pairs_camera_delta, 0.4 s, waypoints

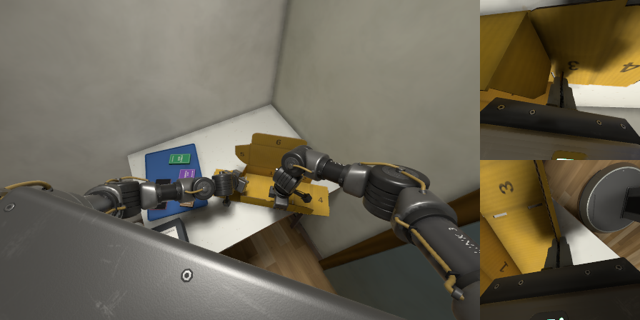R 152 176 813, 0 56 83, -19 81 -55, 3. L 5 84 907, 32 -1 95, -87 -41 28, 3. Base. Head 18 56. Camera 826, 0 -56 -83

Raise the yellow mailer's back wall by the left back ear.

R: position x=+0 y=-2 z=+2 rotation rx=+0.3 ry=+0.1 rz=+0.1 grip=-2 | L: position x=-1 y=+7 z=+10 rotation rx=-0.5 ry=-0.1 rz=+0.7 grip=+3 | base forward=+0 left=+0 turn_left=+0.0 | head pan=-0.2 tilt=+0.0
